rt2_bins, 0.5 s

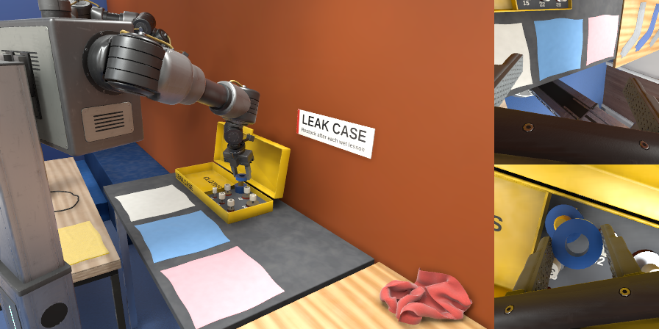R 665 -44 907, 33 6 -94, 19 -98 0, 51. L 536 177 1256, -16 -63 -76, -47 -63 62, 110. Base. Camera -350 -877 1427, 74 59 -34, 63 -78 1

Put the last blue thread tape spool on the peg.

0 138 140 118 128 127 126 148 128 128 128 128 128 128 0 128 128 128
